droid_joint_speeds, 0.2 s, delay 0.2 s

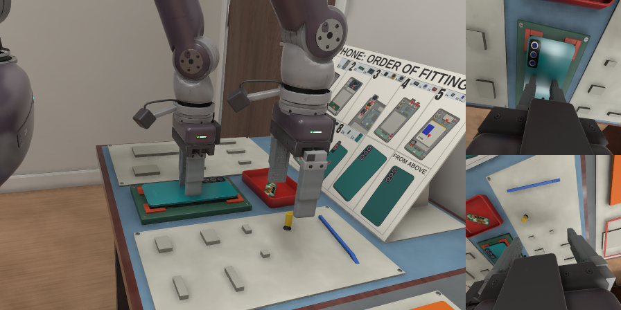R joints 1 44 -1 102 0 35 7, 491 -195 97, 1 0 -100, -13 -99 0, 94. L joints -32 39 20 97 0 23 31, 396 -18 31, 0 0 -100, -1 -100 0, 30. Torso joints 697. Base. Camera 194 -640 362, 38 84 -38, 92 -38 8

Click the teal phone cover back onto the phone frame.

[0.00, 0.01, 0.00, -0.01, 0.00, 0.01, 0.00, 0.00, 0.00, 0.03, 0.00, -0.02, 0.00, -0.01, -0.01, 0.68, 0.000, 0.000, 0.000, 0.00]
